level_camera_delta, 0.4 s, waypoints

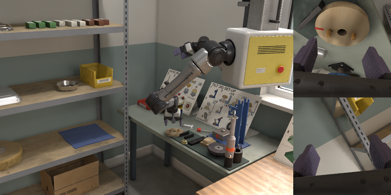R 220 385 1967, -80 49 35, -55 -35 -76, 94. L 191 812 1830, 14 96 25, -97 8 22, 85. Base. Camera 888, 1 33 94, 100 -2 0

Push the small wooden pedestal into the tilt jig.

L508542512499500501500 B500500500
